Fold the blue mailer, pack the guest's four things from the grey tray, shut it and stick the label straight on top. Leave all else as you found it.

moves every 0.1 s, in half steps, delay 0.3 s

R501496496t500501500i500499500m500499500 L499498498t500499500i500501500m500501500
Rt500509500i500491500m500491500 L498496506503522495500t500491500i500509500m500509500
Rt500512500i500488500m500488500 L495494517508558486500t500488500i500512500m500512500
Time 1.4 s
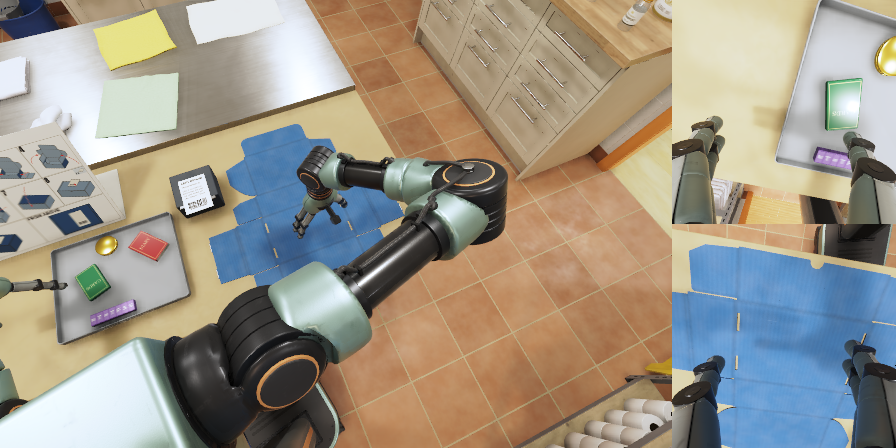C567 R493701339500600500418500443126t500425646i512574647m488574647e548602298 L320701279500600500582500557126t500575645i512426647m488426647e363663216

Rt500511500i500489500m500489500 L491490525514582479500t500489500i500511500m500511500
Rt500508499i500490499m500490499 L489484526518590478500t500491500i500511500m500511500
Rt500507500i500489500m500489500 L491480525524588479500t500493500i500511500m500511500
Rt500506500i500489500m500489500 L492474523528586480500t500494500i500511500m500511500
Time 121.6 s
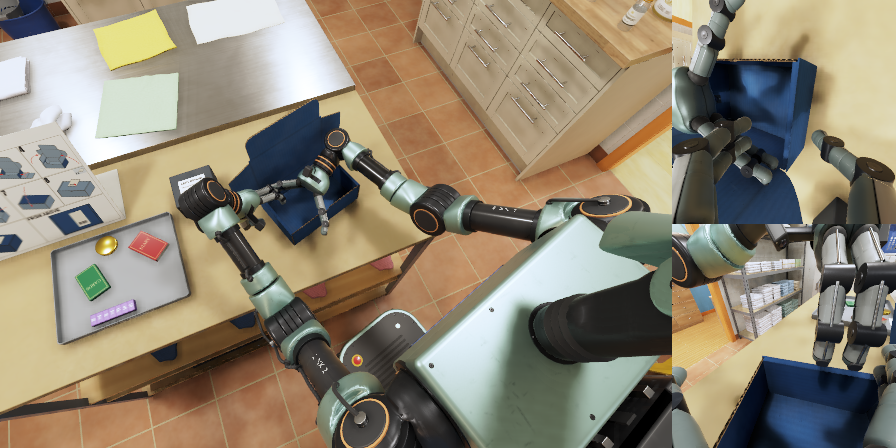C567 R473698340445528421417498556126t500398625i512600630m488597632e563672331 L458695341539585535438553442071t500542646i512454647m488454647e481677263

R599494578514512495500 L391500397483464510500
R604512569536512489500 L396500392480464507500
R608512561554512483500 L405498390480466505500
R606504553564512478500 L412498394482468506500
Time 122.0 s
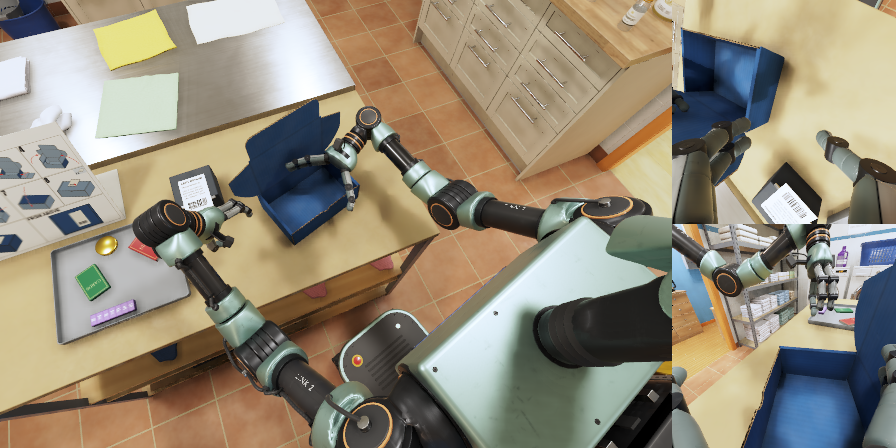C567 R492689355440523424421500562126t500398625i512600630m488602629e577677337 L436692324529589536452546425071t500544646i512456646m488456647e468674249

R607498549571514475500 L415500391482468506500
R616496547577514473500 L411500382480464505500
R620496540578514471500 L413506376478464505500
R622496532580512471500 L416516372473464501500
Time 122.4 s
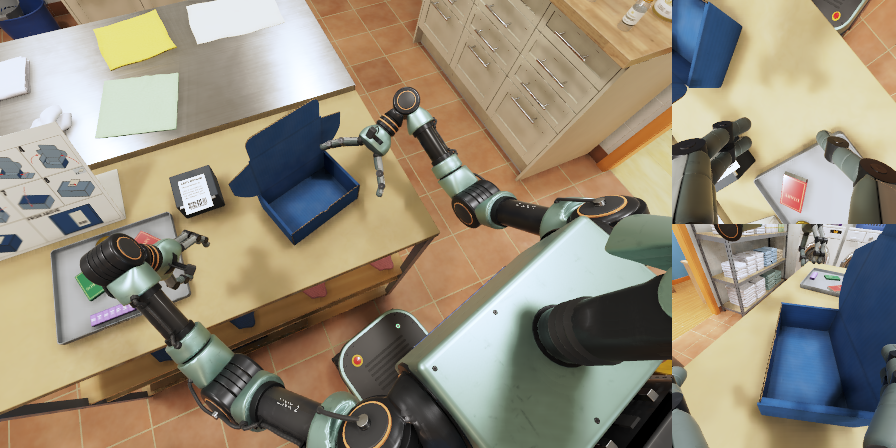C567 R513692369438554443427486566126t500398625i512600630m488602629e594682340 L415691302517594529471533410071t500545646i512457646m488456647e457670234

R616486516581510476500 L424528372473466501500
R613470503583508476500 L428536372476466504500
R583468493560506483500 L433542369479466509500
R537482493527502493500 L437542370482466512500
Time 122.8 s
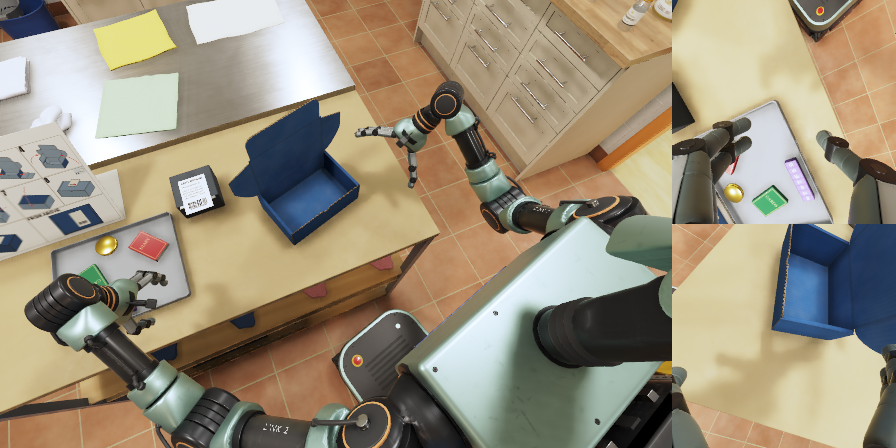C567 R538692379449585490428464560126t500398625i512600630m488602629e615686338 L396693276509598517495517402071t500545646i512457646m488456647e451662220

R508496500507500498500 L454534401487474509500
L481514456493490504500
hold
L503496503
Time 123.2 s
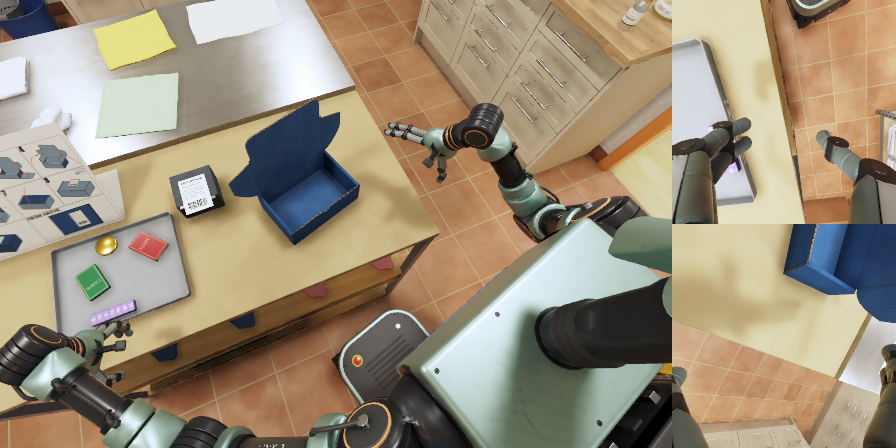C567 R555687380459587530425450544126t500398625i512600630m488602629e632686333 L381702248502600503520503402071t500545646i512457646m488456647e449658209

hold
hold
hold
R502500499 B500501499
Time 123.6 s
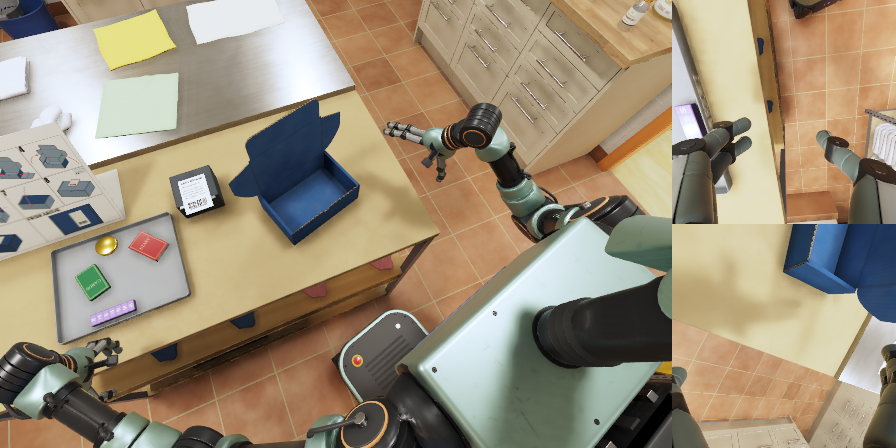C567 R554687380460587530425450544126t500398625i512600630m488602629e632686333 L378704243500600500524500403071t500545646i512457646m488456647e449657207

B498505492
B495512481
L503498497 B492521467
B490530455
